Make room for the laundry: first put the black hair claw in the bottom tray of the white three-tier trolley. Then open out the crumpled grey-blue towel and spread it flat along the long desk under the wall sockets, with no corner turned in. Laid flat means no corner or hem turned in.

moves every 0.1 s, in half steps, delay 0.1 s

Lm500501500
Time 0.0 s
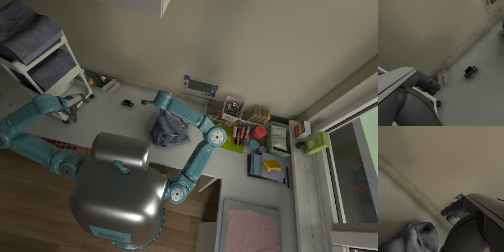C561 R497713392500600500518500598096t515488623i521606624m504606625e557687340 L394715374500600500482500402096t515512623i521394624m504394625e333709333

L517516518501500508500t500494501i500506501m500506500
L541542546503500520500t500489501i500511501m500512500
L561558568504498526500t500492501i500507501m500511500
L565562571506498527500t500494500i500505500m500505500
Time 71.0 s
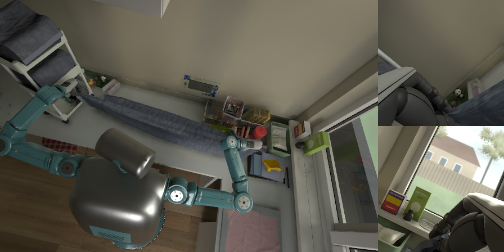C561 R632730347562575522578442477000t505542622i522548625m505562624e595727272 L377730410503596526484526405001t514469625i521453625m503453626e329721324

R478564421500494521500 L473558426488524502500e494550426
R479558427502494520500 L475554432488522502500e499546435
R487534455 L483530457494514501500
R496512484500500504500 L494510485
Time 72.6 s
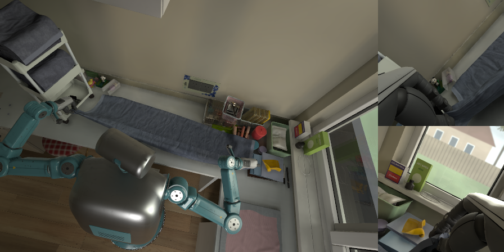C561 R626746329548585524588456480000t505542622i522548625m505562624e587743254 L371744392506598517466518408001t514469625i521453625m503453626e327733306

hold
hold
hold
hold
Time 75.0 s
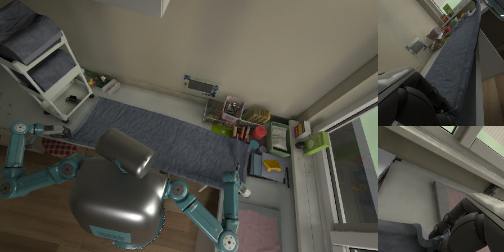C561 R618774293515598511576495435000t504542622i522545624m505562623e576731233 L360774362528595510410530467000t516468625i521452625m503454626e335751285

R491536462505530518500e492480489 L487536468502526492500
R492532464504528516500e493482492 L488534470501526493500
R495520478503518510500e496492497 L492522481500516496500
Re499496498 L497508495
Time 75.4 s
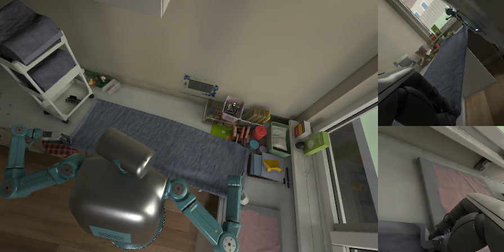C561 R616781285505599512559506420000t503543622i521545624m505561623e574727231 L358782355536593506408536486000t516468625i521452625m503454626e336753286

hold
hold
hold
R500500500
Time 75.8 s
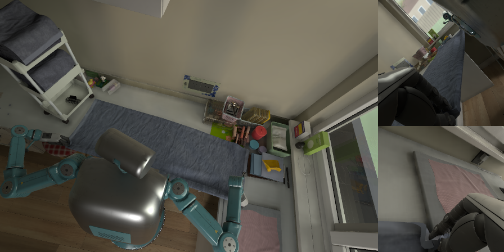C561 R616782284504599512557508418000t503543622i521544624m505561623e574727231 L357783354537593505408537488000t516468625i521451625m503454626e336753286

hold
hold
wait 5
R503500496510510506500e494494494 L497500499502498492500
R503500494521518514500e487488489 L497502499503494485500e501498490
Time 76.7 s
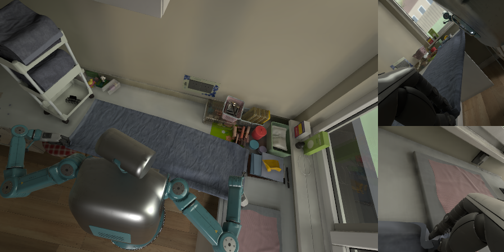C561 R616782284504599512557508418000t503543622i521544624m505561623e574727231 L357783354536593505408537488000t516468625i521451625m503454626e336753286

R502500492525520516500e485486485 L496504497504490482500e500492487
R502500495525520516500e486488487 L496504497504490482500
R503500494525522516500 L498502496504490482500
R503500494524522514500 L498502496504492482500
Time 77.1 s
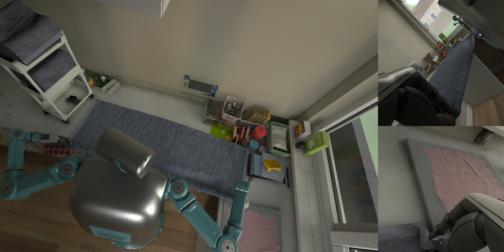C561 R616782283496596528543527414000t503543622i521544623m505561623e571724228 L357783354547588510414548484000t516468625i521451625m503454626e336753283

R502500495524520514500 L497502499504492482500
R502500495525520516500i497485492 L497504499503490480500t502470488i497520490m502509494
R502500495526520515500t513513495i499495497m499500500 L496504497503490480500t501480493i499510495m501501497
R502500495523520513500t512493501i501515502m499507501 L498502496505492484500t500499499i500489502m500486501
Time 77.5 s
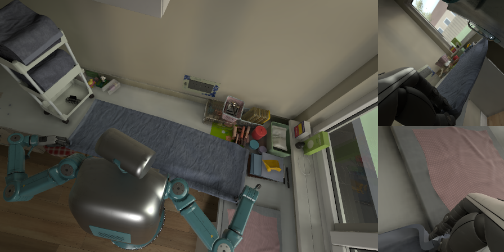C561 R616782283491588546525547415000t503543622i521544623m505561623e568727226 L357784354558580516423560480000t516467625i521451625m503453626e339756282

R501500497514512509500t512478503i501525503m499512502 L499502498503496489500t499513500i500477500m500479500
Rt513474503i501527502m500511501 Lt498516500i499477499m501476499
Rt509477501i498521499m500510501 Lt499514500i499483498m501484499
Rt502492500i498510499m500509501 Lt500505500i499493500
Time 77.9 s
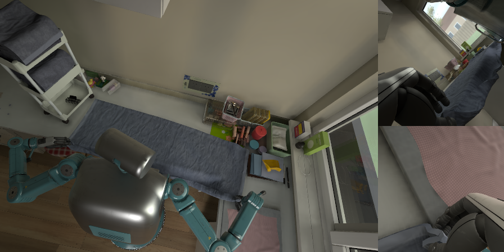C561 R616781283490582557513557419026t514526624i522565626m504569624e566730224 L357784353564574520429567478028t515476624i522432626m503433625e340759281

R501504497t499500500m500509502 Lm500498500
R501502493i500504501 L496496497
R502492478m500508502 L474486489i500501500
R505480463i500504501m500508501 L449474482
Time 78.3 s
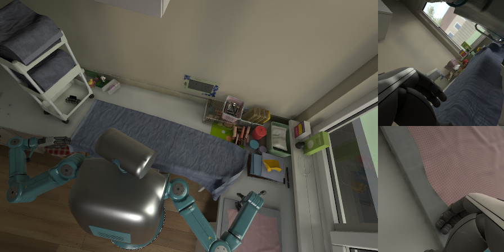C561 R616781283490582556514557419040t516518624i521573625m504573625e566729224 L356784353564574520429567478041t515481624i521425626m504425625e340759281

R506470460i500501500m500504501 L442468481
R507466467499498498500i500499500m500497500 L448466485499500503500
R504460482493492495500i500498500m500495499e496486497 L462462493498500505500
R501454497484486491500m500495499 L478456501496500509500
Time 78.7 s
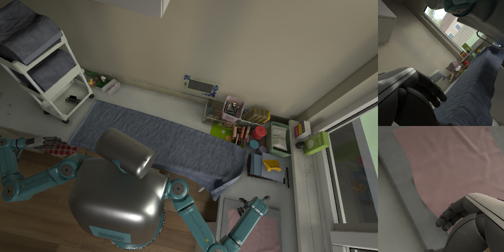C561 R618775275490582556514557419044t515519624i521576625m504579626e563727222 L345777349563575520429566478040t515481624i521426626m504425625e337754282

R498448513479480486500e512456509 L490452507496500514500
R495446521476478486500e513442511 L500448513496500514500
R494446523476478486500e515446515 L504448516496500514500
R496448522478478485500e514448517 L502448517496500514500
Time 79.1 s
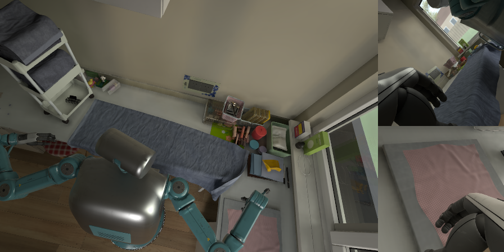C561 R617764276492590543530543415040t515519624i521575625m504575625e565719224 L342767351557581518423559476040t515481624i521426626m504425625e335749283

R496448522478478485500e510442518 L502446517496500514500
R494446522478478485500e509446520 L504446516496500514500
R492446523476478486500e508450523 L504448516496500514500
R494448523476480486500e506448524 L504448516496500514500
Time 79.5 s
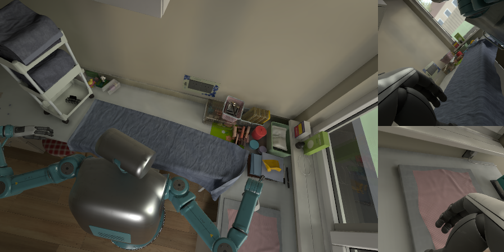C561 R616753280497597526548524416040t515519624i521575625m504575625e567707227 L342756354547587515417550474040t515481624i521426626m504425625e332743286

R494448523478480485500e504452525 L503448514496500514500
R494448522478478485500e501452522 L503448514496500514500
R494448522479478486500e495448525 L504448516496500514500
R495452521479480486500e496456522 L504452516495500512500
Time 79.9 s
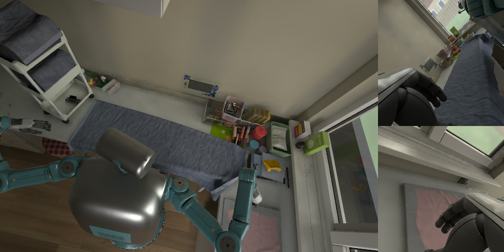C561 R615742284506599509563503422040t515519624i521575625m504575625e568696233 L343745357538592512412540473040t515481624i521426626m504425625e330738291

R496470514486488491500 L503470510
L501490502499500503500
hold
hold
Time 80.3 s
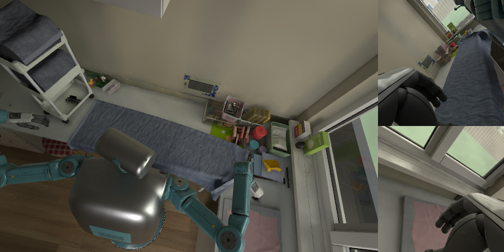C561 R615735287512599499569491429040t515519624i521575625m504575625e568690236 L343738359532594510410534472040t515481624i521426626m504425625e328734295

hold
hold
hold
R491508534498486501500 L527512524500486504500
R482516567496474502500e524490532 L553526547503472510500
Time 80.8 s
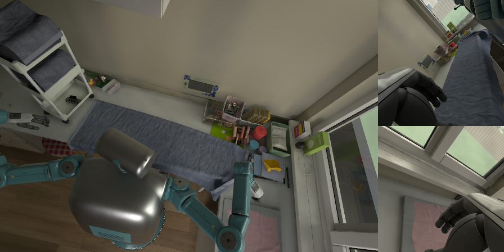C561 R615735287512599500570491429040t515519624i521575625m504575625e568690236 L343738360532594510411533470040t515481624i521426626m504425625e328734295

R479522582496470502500e527478545 L564532556502466512500
R478520580497470504500e524474548 L562532555502466512500
R478520580497470504500e523478551 L562532555504466512500
R478522580497470504500e530490555 L564534556504466512500
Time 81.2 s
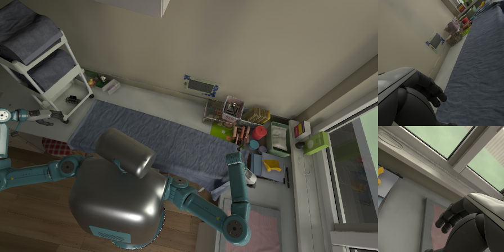C561 R610739304511599499584490447040t515519624i521575625m504575625e573686245 L356745372519597518417526450040t515481624i521426626m504425625e329735291

R477522583499470503500e526488556 L564532556504466512500
R478522580498470501500e524490557 L562532555504466512500
R477524579496470502500e531506558 L556534558504466512500
R477528579497470504500e536520558 L553534560503466510500
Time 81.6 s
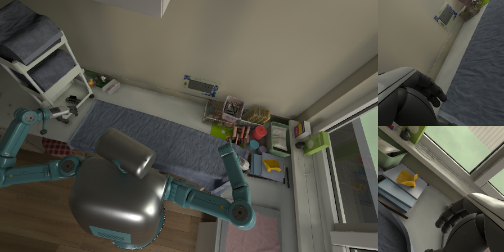C561 R604744322510600499594490467040t515519624i521575625m504575625e579684258 L368752384505597522431519431040t515481624i521426626m504425625e328732293

R477530576499468503500 L548530560502468508500
R475534575499466503500 L544530560499470507500
R473538576501466502500 L537532564496472505500
R472542574501466502500 L531532565495474503500
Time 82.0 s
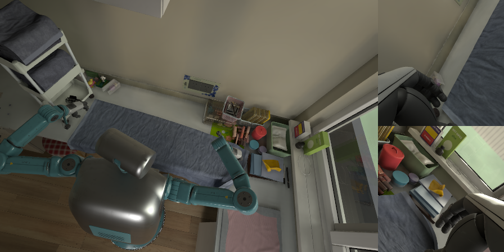C561 R599751339508600499599492491040t515519624i521575625m504575625e586688270 L377759398494597521447515416040t515481624i521426626m504425625e327726306

R473544572501464502500 L524532565495474503500
R473546572501462502500 L519532565495474503500
R471548573503464501500 L519532565495476503500
R471550573503464501500 L517532566495476503500
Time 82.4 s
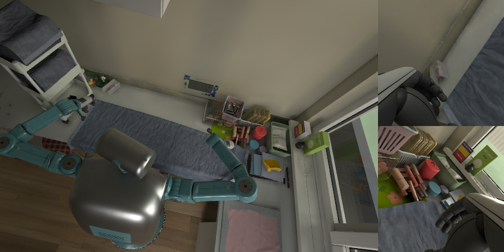C561 R592761354507600500598493518040t515519624i521575625m504575625e590693283 L382766411488598515464510407040t515481624i521426626m504425625e329724326

R473550572501464502500 L516532567495476503500
R474548569501464502500 L516532564495476503500e539494577
R477550558503470501500 L512538552496480505500
R483552544503476501500 L509542538497484504500
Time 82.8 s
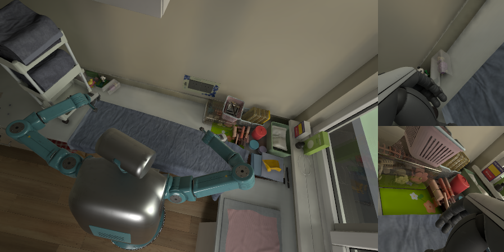C561 R586772369506600502590494542040t515519624i521575625m504575625e589693296 L385773425484598508481505402040t515481624i521426626m504425625e336723343

R491556525 L504554520
R497554511500496500500 L502554508500498500500
R498534501 L500536500
hold
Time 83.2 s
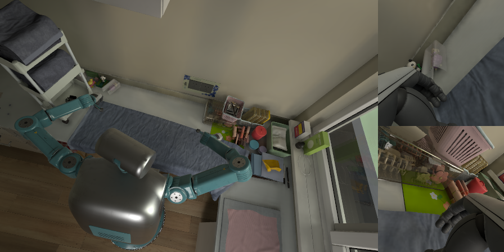C561 R584783374506600502587494549040t515519624i521575625m504575625e588696305 L386784429483598505487503401040t515481624i521426626m504425625e340725350

hold
R500500500
hold
R500504500 L500504500
R500506500 L498506501
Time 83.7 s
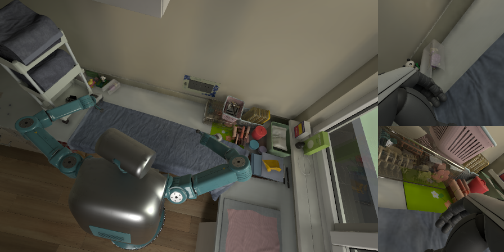C561 R584784374505600503587494549040t515519624i521575625m504575625e588696306 L386784429483598506486504401040t515481624i521426626m504425625e340726350

R500506500 L498508501
R502508499 L498508501
R502508499 L500508500
R500508500 L500508500
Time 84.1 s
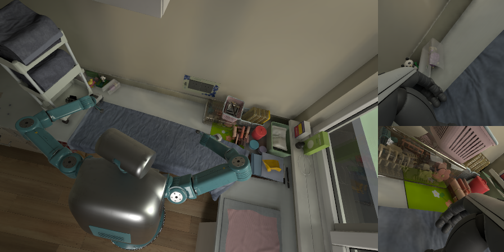C561 R584785374506600503587494549040t515519624i521575625m504575625e588697307 L386786429483598506486504401040t515481624i521426626m504425625e340726350

R501506502 L498510501
R502508504
R504508512 L499508512
R507506521 L504508525
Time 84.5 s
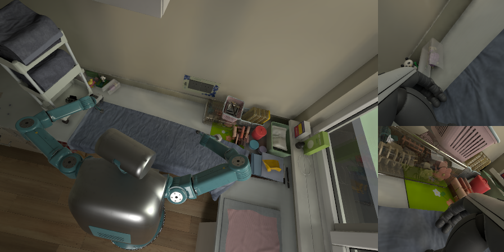C561 R584786374505600503587494549041t515519624i521574625m504574625e588698307 L386786429483598506486504401040t515481624i521426625m504425625e341727350

R508506527i500499500 L505508531
R508506527t502506500i500497500m500499500 L505508531i500498500
R508506527t503510499i500494499m500498499 L505508531
R509508529 L505508531t501498500
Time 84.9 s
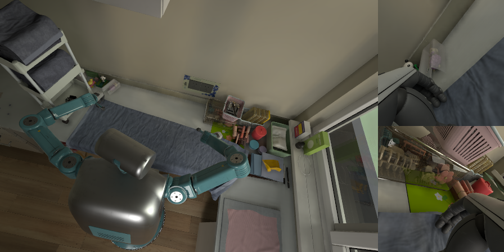C561 R586786378505600503587494549042t512516624i521573625m504574625e587697311 L386786435483598506486504401041t514482624i521427625m504425625e343727354

R509506529m500498500 L505508531i501497500
R509506525t502504500i501500500 L506508528
R507506517t502502501i500501501 L503508519
Rt502501501 L500508509t502497500i500498501
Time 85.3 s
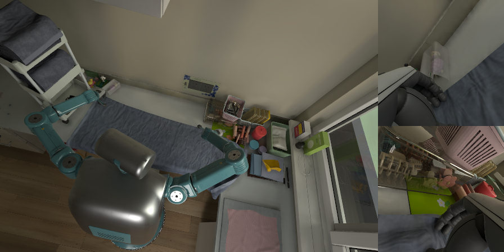C561 R587786384505600503587494549033t514522624i521568624m504571625e585697315 L388786441483598506486504401041t514482624i521426625m504425625e347727358

hold
Rt502502500m500499500
hold
hold
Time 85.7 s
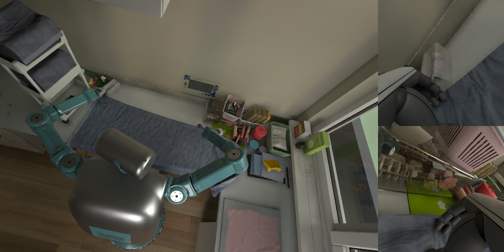C561 R587786385505600503587494549033t513521624i521569625m504571625e585697315 L388786442483598506486504401040t515481624i521426625m504425625e348727359

hold
R501506502t502501500
hold
hold
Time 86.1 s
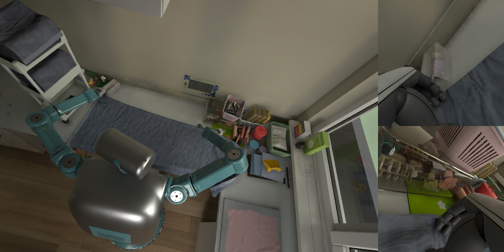C561 R587786385505600503587494549033t513522624i521569625m504570625e585697315 L388786442483598506486504401040t515481624i521426626m504425625e348727359

hold
hold
hold
Li499499500
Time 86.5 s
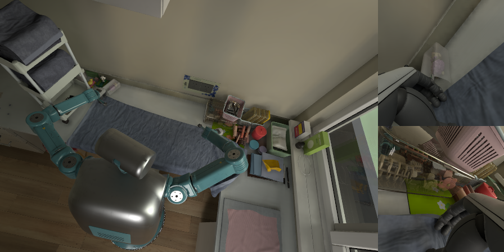C561 R587786385505600503587494549033t513521624i521569625m504570625e585697315 L388786442483598506486504401040t515481624i521426626m504425625e348727359

hold
hold
hold
Lt500498499i500499500
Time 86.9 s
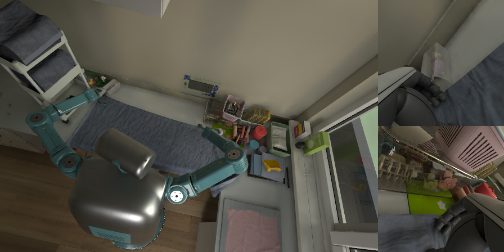C561 R587786385505600503587494549033t514521624i521569625m504570625e585697315 L388786442483598506486504401040t515481624i521425625m504425625e348727359

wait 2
Lt500499500
Li501499500
hold
Lt500500501
R501486497 L501490497
R499444489 L505452493
